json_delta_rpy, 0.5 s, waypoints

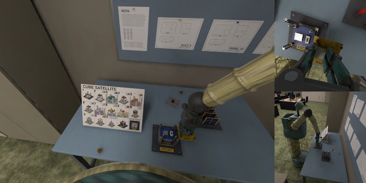R 513 -129 157, 0 -1 -100, 16 -99 1, 27. Base. Camera 129 24 749, 70 22 -68, 30 -95 0

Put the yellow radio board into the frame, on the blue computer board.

{"arm": {"position": {"x": -2.1, "y": 86.6, "z": 4.1}, "rotation": {"roll": 0.6, "pitch": 0.2, "yaw": 0.1}, "grip": 0.00}}
